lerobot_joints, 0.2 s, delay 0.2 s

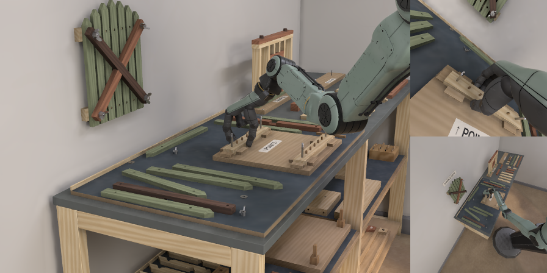R joints 73 39 66 24 -76 -42, 375 -646 46, -1 -2 -100, 86 -52 0, 30, tips 19 30 149, 31 79 150, 8 80 149, -14 51 67. Torso joints 646. Base. Camera 519 1037 580, -2 -96 -29, -100 3 -2
{"j1.pos": 73.0, "j2.pos": 38.6, "j3.pos": 66.0, "j4.pos": 23.8, "j5.pos": -76.0, "j6.pos": -42.2, "grip.pos": 26, "thumb_x.pos": 19.0, "thumb_y.pos": 30.0, "thumb_z.pos": 148.6, "index_x.pos": 30.7, "index_y.pos": 78.9, "index_z.pos": 149.6, "middle_x.pos": 7.8, "middle_y.pos": 79.6, "middle_z.pos": 149.4, "ring_x.pos": -14.1, "ring_y.pos": 50.9, "ring_z.pos": 67.1, "t1.pos": 645.7, "forward.pos": 0.0, "left.pos": 0.0, "turn_left.pos": 0.0}

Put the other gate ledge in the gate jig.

{"j1.pos": 73.0, "j2.pos": 38.6, "j3.pos": 65.9, "j4.pos": 23.8, "j5.pos": -75.9, "j6.pos": -42.3, "grip.pos": 35, "thumb_x.pos": 19.1, "thumb_y.pos": 23.0, "thumb_z.pos": 148.7, "index_x.pos": 30.8, "index_y.pos": 86.5, "index_z.pos": 149.8, "middle_x.pos": 7.9, "middle_y.pos": 86.3, "middle_z.pos": 149.8, "ring_x.pos": -14.1, "ring_y.pos": 50.9, "ring_z.pos": 68.1, "t1.pos": 645.6, "forward.pos": 0.0, "left.pos": 0.0, "turn_left.pos": 0.0}
